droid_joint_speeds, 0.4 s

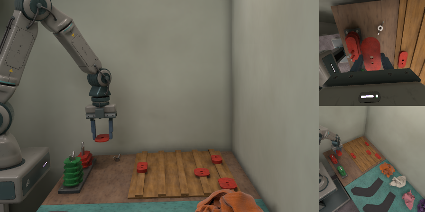R joints -14 17 23 127 -11 37 135, 374 218 122, 0 0 -100, 100 0 0, 51. Torso joints 499. Base. Camera 605 -1321 478, -1 99 -16, 100 0 -3

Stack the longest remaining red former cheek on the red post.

[-0.07, -0.11, 0.03, 0.19, 0.04, -0.09, 0.09, 0.62, 0.000, 0.000, 0.000, 0.000]
